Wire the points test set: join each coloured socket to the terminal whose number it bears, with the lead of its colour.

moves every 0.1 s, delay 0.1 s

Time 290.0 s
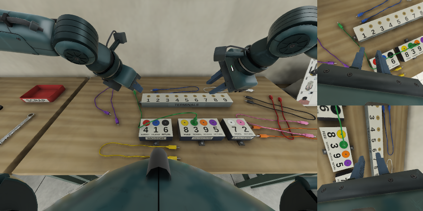C546 R544561331479587545479451585029e622518272 L475558329531583546582501443029e388503276 E500546

R464503517508484491500 L444492500496502504500e466520466
R465504517508484491500e473487529 L444493498496502504500e470522466
R465505517508484491500e471488528 L444495494496502503500e474525466
R464505517508484490500 L444496492496502503500
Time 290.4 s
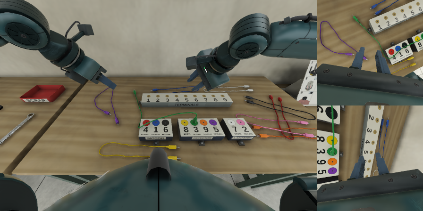C546 R528562339479584549453447571029e610513284 L451555328529587541580501440029e375512261 E500546

R464506516507485490500 L445497488496502503500
R465506517507485490500 L446498485495502503500
R465506517508485490500 L447498482495502503500
R465507517508485490500 L447499479496502504500
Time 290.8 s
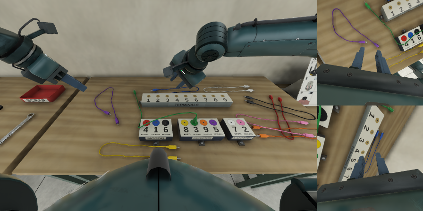C546 R515565345480583553434449555029e600511293 L431554323528589535578500438029e369522251 E500546

R464508516508485489500e464496518 L448501476496502504500
R464508516508485489500e463496516 L449502474496502503500
R465508516508485489500e463498514 L451503471496502503500
R465509516507485489500 L454505470496502503500
